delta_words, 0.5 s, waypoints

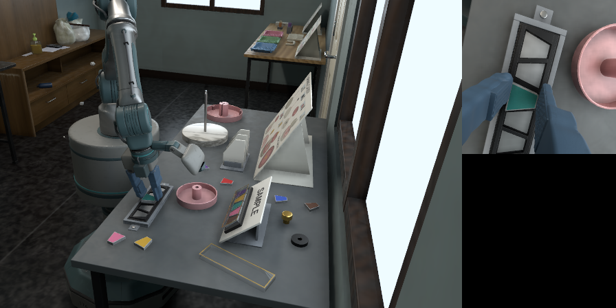R -180 613 949, 15 97 18, 96 -11 -24, 33. Base. Camera 648, 2 45 89, 100 -5 0

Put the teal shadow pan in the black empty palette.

R down 2 tipnear 1 tipright 4 open 12 B500500500
